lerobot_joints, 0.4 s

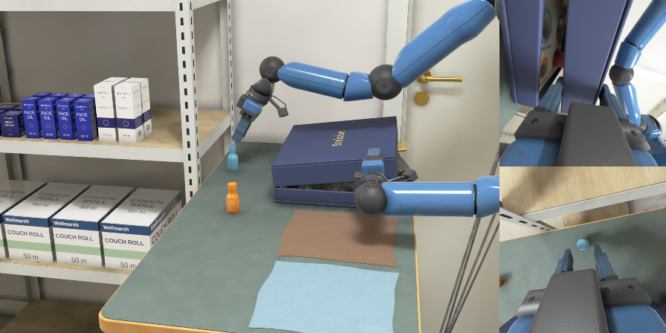R joints 2 40 61 1 -74 -2, 765 -236 116, 46 0 -89, 0 -100 0, 42. L joints -1 -12 98 90 -89 3, 353 -12 116, 0 -100 -1, 12 -1 99, 68. Torso joints 717. Base. Camera 310 1544 661, 22 -92 -33, -97 -23 -2
{"right_j1.pos": 1.9, "right_j2.pos": 40.5, "right_j3.pos": 60.8, "right_j4.pos": 0.7, "right_j5.pos": -73.8, "right_j6.pos": -1.7, "right_grip.pos": 44, "left_j1.pos": -1.1, "left_j2.pos": -12.4, "left_j3.pos": 98.3, "left_j4.pos": 89.7, "left_j5.pos": -88.7, "left_j6.pos": 2.9, "left_grip.pos": 72, "t1.pos": 716.6, "forward.pos": 0.0, "left.pos": 0.0, "turn_left.pos": 0.0}

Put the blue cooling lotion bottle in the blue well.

{"right_j1.pos": 1.7, "right_j2.pos": 43.7, "right_j3.pos": 50.8, "right_j4.pos": 0.6, "right_j5.pos": -67.7, "right_j6.pos": -1.6, "right_grip.pos": 44, "left_j1.pos": -1.3, "left_j2.pos": -12.4, "left_j3.pos": 98.2, "left_j4.pos": 89.8, "left_j5.pos": -88.5, "left_j6.pos": 2.7, "left_grip.pos": 72, "t1.pos": 716.7, "forward.pos": -0.1, "left.pos": -0.1, "turn_left.pos": 0.0}
